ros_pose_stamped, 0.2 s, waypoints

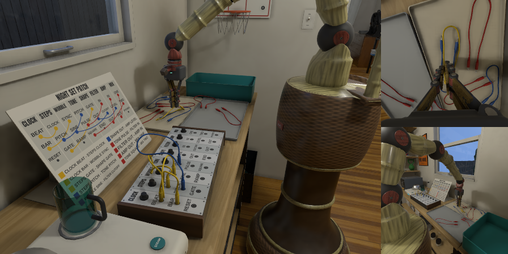R 669 -137 910, 1 0 -100, 83 -55 1, 3. Base. Camera 687 1012 1318, -7 -90 -42, -100 8 0
pose: {position: {x: 0.6690, y: -0.1372, z: 0.9098}, orientation: {x: 0.880, y: 0.474, z: 0.002, w: 0.002}}
gripper: {position: 0.0027}
base: {forward: 0.0000, left: 0.0000, turn_left: 0.000}

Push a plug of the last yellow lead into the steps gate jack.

pose: {position: {x: 0.6320, y: -0.1163, z: 0.9265}, orientation: {x: 0.881, y: 0.474, z: 0.000, w: 0.000}}
gripper: {position: 0.0000}
